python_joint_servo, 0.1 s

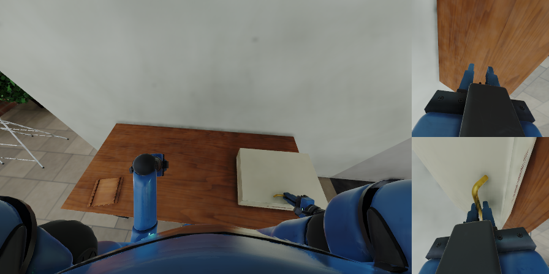R joints 82 -11 107 46 -103 16, 268 -443 170, 67 25 -70, -74 10 -67, 13. L joints -4 -10 141 -2 -107 -87, 410 198 307, 41 0 -91, -91 0 -41, 30. Torso joints 830. Base. Camera 104 -3 948, 60 -2 -80, -4 -100 0
right.servo_j([1.437, -0.195, 1.866, 0.796, -1.800, 0.275])
right.gripper.move(0.013)
left.servo_j([-0.075, -0.169, 2.455, -0.035, -1.869, -1.512])
left.gripper.move(0.030)
torso.move(0.830)
base.move(0.000, 0.000, 0.000)

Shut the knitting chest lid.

right.servo_j([1.441, -0.196, 1.858, 0.803, -1.796, 0.265])
